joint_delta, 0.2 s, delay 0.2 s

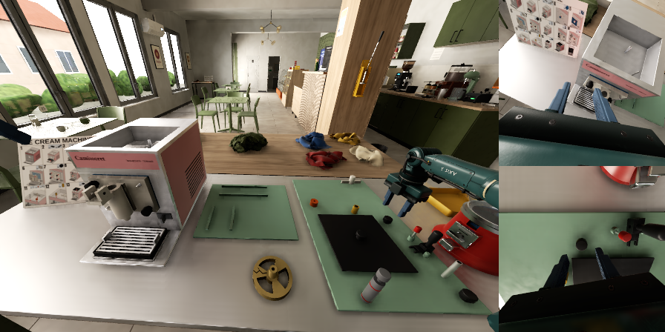R joints 84 69 -93 48 -86 82 70, 452 -633 86, 0 0 -100, -100 0 0, 50. L joints 147 67 -119 100 -85 76 30, 510 380 412, 64 0 -77, 0 -100 0, 43. Torso joints 374. Base. Camera 118 -19 527, 85 -18 -50, -20 -98 0

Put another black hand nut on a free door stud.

R461489501479516461482500 B500500500
